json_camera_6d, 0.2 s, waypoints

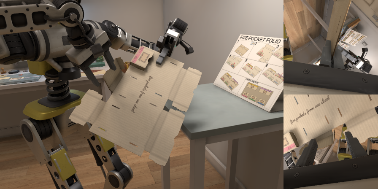R -112 -60 678, 29 63 72, -63 69 -35, 61. L 64 -117 834, -42 76 -50, 13 -50 -86, 1. Camera 1191, -6 -94 -33
{"right": {"position": [-0.112, -0.060, 0.678], "rotation": [0.721, 0.356, -0.594, -0.631, 0.691, -0.352], "gripper": 0.061}, "left": {"position": [0.064, -0.117, 0.834], "rotation": [0.898, 0.425, -0.114, 0.127, -0.498, -0.858], "gripper": 0.001}}

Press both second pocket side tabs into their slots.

{"right": {"position": [-0.088, -0.088, 0.659], "rotation": [0.779, 0.229, -0.583, -0.530, 0.737, -0.419], "gripper": 0.094}, "left": {"position": [0.064, -0.118, 0.834], "rotation": [0.808, 0.564, 0.168, 0.410, -0.334, -0.849], "gripper": 0.000}}
